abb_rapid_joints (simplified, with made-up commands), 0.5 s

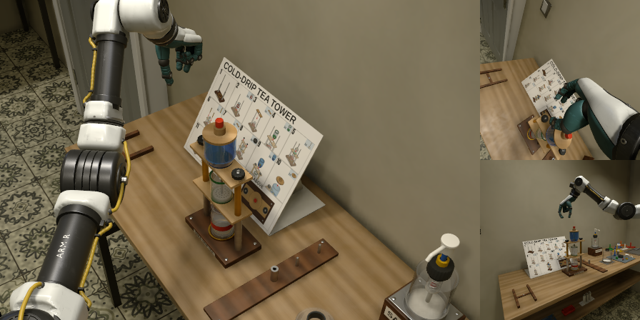R joints 85 -8 47 -14 -96 15, 696 -175 455, 0 -1 -100, 97 -23 0, 40, tips 15 19 125, 24 75 126, 6 74 125, -10 40 66, -21 39 60. Torso joints 379. Base. Camera -295 -519 1148, 73 15 -67, 21 -98 0
MoveAbsJ [85.0,-8.2,47.2,-14.1,-95.9,15.3], v10, fine, tool0;
g_MoveTo 40.1;
Set_thumb [15.2,19.5,124.6];
Set_index [24.0,74.6,125.7];
Set_middle [6.4,74.5,125.0];
Set_ring [-9.8,40.0,66.2];
Set_little [-21.4,38.6,59.8];
Set_torso [378.9];
Set_base [0.0,0.0,0.0];

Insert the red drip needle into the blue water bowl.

MoveAbsJ [85.3,-8.6,46.5,-14.2,-95.3,15.7], v10, fine, tool0;
g_MoveTo 40.3;
Set_thumb [15.4,19.6,124.6];
Set_middle [6.4,75.0,125.3];
Set_ring [-9.9,40.1,65.6];
Set_little [-21.1,38.6,59.9];
Set_base [0.2,0.0,0.0];
